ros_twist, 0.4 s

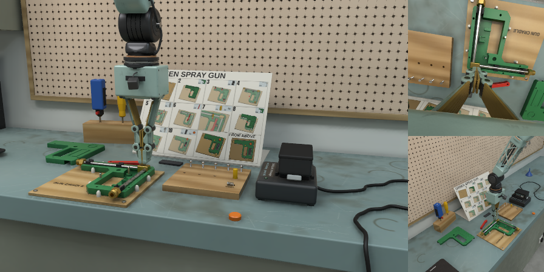R 826 11 57, 1 0 -100, 0 100 0, 0. Camera -65 -395 349, 94 25 -24, 26 -97 1

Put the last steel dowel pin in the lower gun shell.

twist: {linear: {x: 0.001, y: 0.005, z: 0.092}, angular: {x: 0.00, y: 0.01, z: 0.34}}
gripper: {position: 0.034}
